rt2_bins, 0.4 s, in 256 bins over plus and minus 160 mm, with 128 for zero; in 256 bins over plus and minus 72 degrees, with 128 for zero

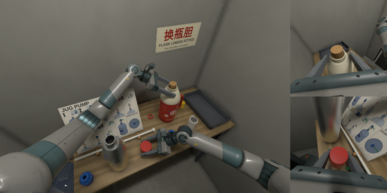R 418 53 55, -7 76 -65, 100 9 0, 65. L 700 -88 273, 9 -87 -49, -100 -10 -1, 92. Base. Camera 134 9 766, 70 8 -71, 12 -99 0

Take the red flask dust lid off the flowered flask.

0 127 128 116 128 128 128 145 128 128 128 128 128 128 92 128 128 128
